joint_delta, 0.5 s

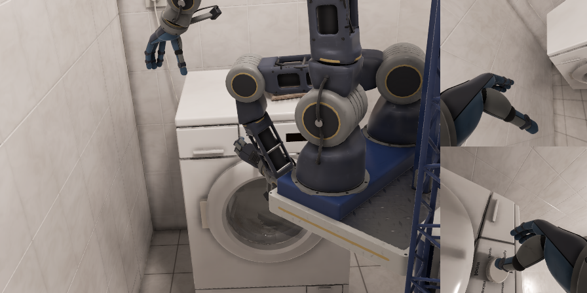R joints -31 87 -5 115 47 -110 -39, 656 -81 761, 71 -68 -20, 67 56 49, 55, tips 13 6 104, 18 73 105, 3 74 105, -10 74 102. L joints 15 -3 -3 125 26 25 -39, 599 223 1124, 0 0 -100, -100 0 0, 81, tips 13 10 103, 18 -89 104, 3 -89 105, -11 -90 102. Torso joints 547. Camera -357 924 1500, 67 -59 -45, -68 -73 -7

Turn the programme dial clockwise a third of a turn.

R427600374449622515579499t500503500i500499500m500500501r500500500
